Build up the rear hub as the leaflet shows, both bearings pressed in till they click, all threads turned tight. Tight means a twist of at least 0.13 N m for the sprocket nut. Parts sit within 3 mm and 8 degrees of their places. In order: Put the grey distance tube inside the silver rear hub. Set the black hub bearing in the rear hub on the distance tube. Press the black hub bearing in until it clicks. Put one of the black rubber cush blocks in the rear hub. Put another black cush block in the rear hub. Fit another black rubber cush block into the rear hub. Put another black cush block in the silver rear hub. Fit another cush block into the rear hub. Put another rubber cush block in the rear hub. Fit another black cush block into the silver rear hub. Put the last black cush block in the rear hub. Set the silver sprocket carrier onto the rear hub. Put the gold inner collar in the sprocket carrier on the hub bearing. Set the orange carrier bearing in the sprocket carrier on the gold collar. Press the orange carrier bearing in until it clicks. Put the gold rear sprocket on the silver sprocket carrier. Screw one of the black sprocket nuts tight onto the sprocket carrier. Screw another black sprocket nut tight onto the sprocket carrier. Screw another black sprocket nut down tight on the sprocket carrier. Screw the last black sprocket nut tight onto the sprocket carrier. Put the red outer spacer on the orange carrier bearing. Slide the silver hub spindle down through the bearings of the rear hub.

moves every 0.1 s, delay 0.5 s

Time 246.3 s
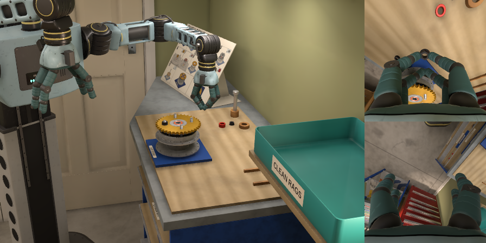C524 R430601513500600500572500569112t519434631i519566631m481566631r481434631e363566546 L520661646498600494597500475011t519513630i519485631m481494628r481506628e479609714

L491484465500445499500t500491497i500518492
L491483466500445499500
L490484468500446499500
L490487470500448500500
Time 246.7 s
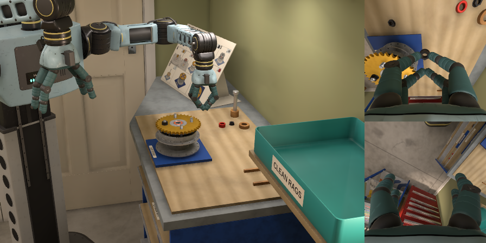C524 R430601513500600500572500569112t519434631i519566631m481566631r481434631e363566545 L518655632502600494592500539011t519513630i519485631m481494628r481506628e484610706

L490497476499458500500
L492507483499470500500
L495514490499482500500
L497516496
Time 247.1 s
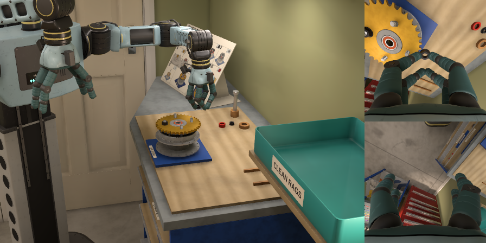C524 R430601513500600500572500569112t519434631i519566631m481566631r481434631e363566546 L516651623505600497561499580011t519513631i519485631m481494628r481506628e488610696

L498512499
L498508500
hold
hold
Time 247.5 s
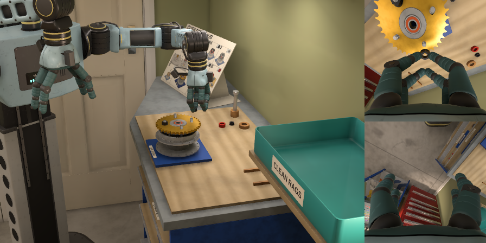C524 R430602512500600500572500569112t519434631i519566631m481566631r481434631e363566546 L514652617506600498526500596011t519513631i519486631m481494628r481506628e490611690

hold
hold
hold
hold
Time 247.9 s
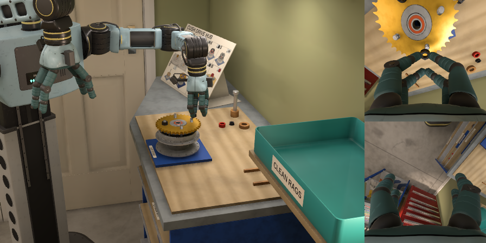C524 R430601513500600500572500569112t519434631i519566631m481566631r481434631e363566546 L514655616506600498523500597011t519513631i519486631m481494628r481506628e490612690

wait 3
L497500502
L495500504
L494501505
L494501505
L495503504
L497504503
L498507501
L498509501
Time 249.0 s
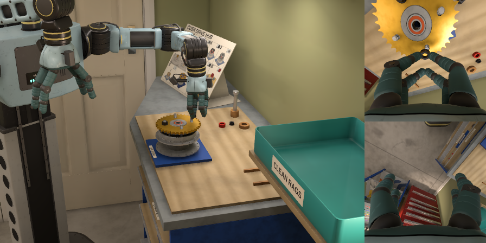C524 R430601512500600500572500569112t519434631i519566631m481566631r481434631e363566546 L513656617506600498523500597011t519513631i519486631m481494628r481506628e489612691

L498508500
L499505500500501500500
L499502499500507500500
L498500498500516500500
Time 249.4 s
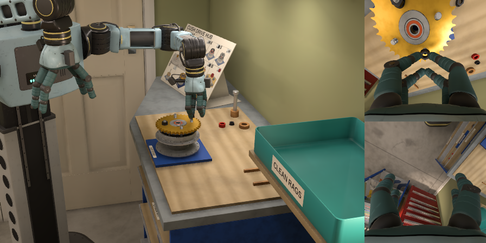C524 R430601513500600500572500569112t519434631i519566631m481566631r481434631e363566546 L512657618506600498523500597011t519513631i519486631m481494628r481506628e489612693

L497500496500533500500
L495500494500549500500
L493500493500563500500e501498497
L492500493500572499500
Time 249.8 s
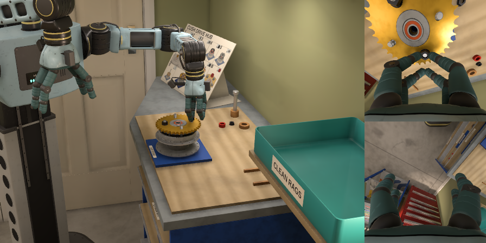C524 R430602512500600500572500569112t519434631i519566631m481566631r481434631e363566546 L512659618506600498524500597011t519513631i519486631m481494628r481506628e489613693

L490500495500576499500
L489500496500579500500
L489500499500579500500
L489500501500580500500
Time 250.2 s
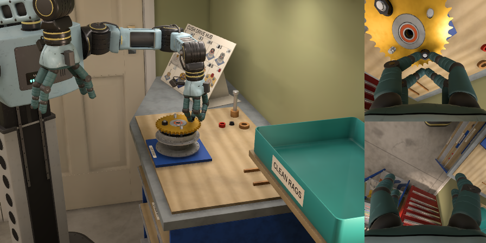C524 R430601512500600500572500569112t519434631i519566631m481566631r481434631e363566546 L512659616505600496556500583011t519513631i519486631m481494628r481506628e489613692

L489500503500580500500
L490500505500580500500
L491500507500580501500
L493500509500580501500e500497501
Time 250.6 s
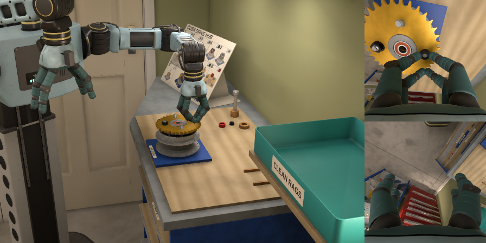C524 R430601512500600500572500569112t519434631i519566631m481566631r481434631e363566546 L509659614501600494599500516011t519513631i519486631m481494628r481506628e489612692

L495500510500580501500
L497500511500580500500
L499500511500580500500
L501500511500580500500
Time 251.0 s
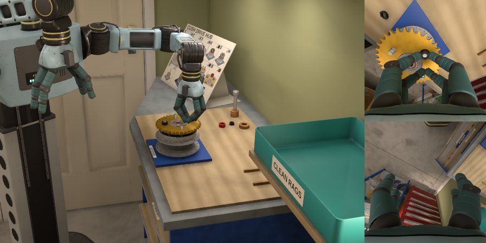C524 R430601512500600500572500569112t519434631i519566631m481566631r481434631e363566546 L505659615496600496577500436011t519513631i519485631m481494628r481506628e489613692

L504500510500580501500
L506500509500580501500
L507500507500580501500
L509500505500580500500
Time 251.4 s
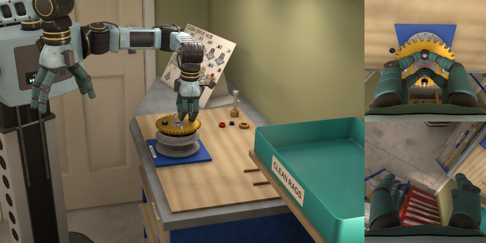C524 R430601513500600500572500569112t519434631i519566631m481566631r481434631e363566545 L503659618494600501503501400011t518513631i519485631m481494628r481506628e489612692

L510500503500581500500
L510500501500581500500e500497501
L510499498500580500500e500497501
L509499496500579500500e501496498
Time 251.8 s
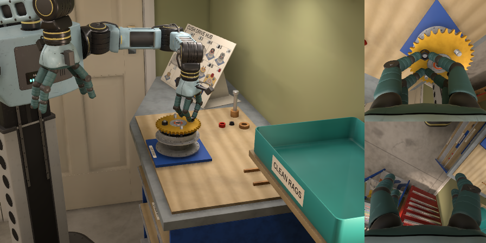C524 R430601513500600500572500569112t519434631i519566631m481566631r481434631e363566545 L505659622496600506426500432011t518513631i519485631m481494628r481506628e489612693

L508500495500573500500
L506499494500564500500
L503500496500545500500
L501499497
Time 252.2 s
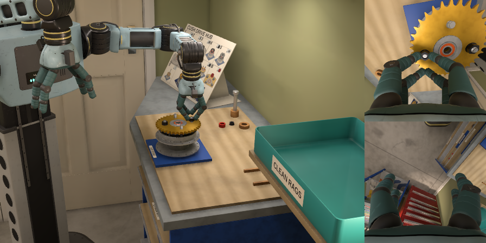C524 R430601513500600500572500569112t519434631i519566631m481566631r481434631e363566545 L508660623501600507401500512011t518513631i519485631m481494628r481506628e489612693

L499499499500511499500
hold
hold
hold
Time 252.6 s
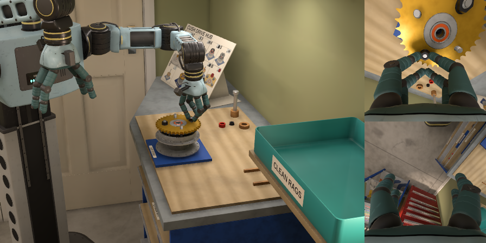C524 R430601513500600500572500569112t519434631i519566631m481566631r481434631e364567546 L511660622505600505436500577011t518513631i519485631m481494628r481506628e489611693

L498500501500493500500t500492497i500513495m500507497r500493497
L497500501500484500500t500497499i500505499m500502499r500498499
L495500503500468500500t500501500i500499500m500499500r500501500
L494500504500452500500t500503500i500497500m500497500r500503500
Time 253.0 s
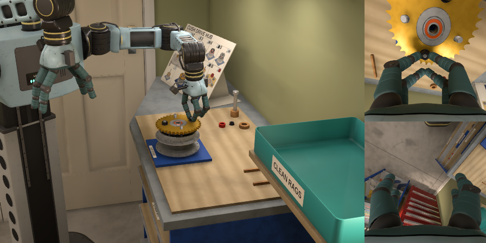C524 R430601513500600500572500569112t519434631i519566631m481566631r481434631e363566546 L511660621506600504448500586011t518513631i519485631m481494628r481506628e489611693

L492500504500438500500t500505500i500495500m500495500r500505500
L491500504500430499500t500506499i500494499m500491501r500509501
L489500503500425499500t500505500i500496500m500491502r500510502
L489499502500423499500t500502500i500499500m500492502r500508502
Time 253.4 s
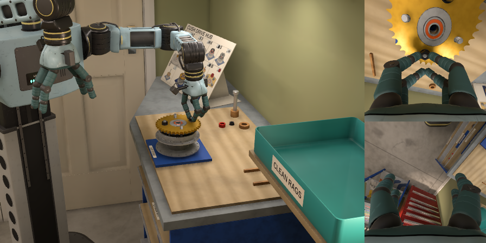C524 R430601513500600500572500569112t519434631i519566631m481566631r481434631e363566546 L511660622506600504441500581013t518514631i519485631m481493628r481506629e489611693

L488499500500422500500r500505501e500500500
L488499497500421500500t500499500m500497501r500503501e501498497
L489499495500421500500i500501500m500498501
L490499492500421500500
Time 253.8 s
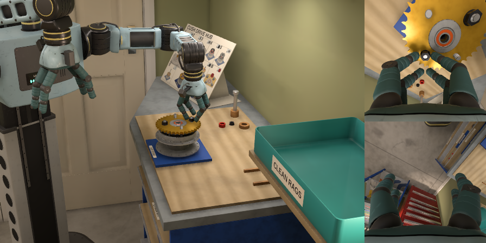C524 R430601512500600500572500569112t519434631i519566631m481566631r481434631e363566546 L509660623502600507404500529023t518520631i519480631m481487629r481512629e489612693

L493499491500422500500r500501500
L494499490500422500500
L497500489500422500500
L499500489500421500500
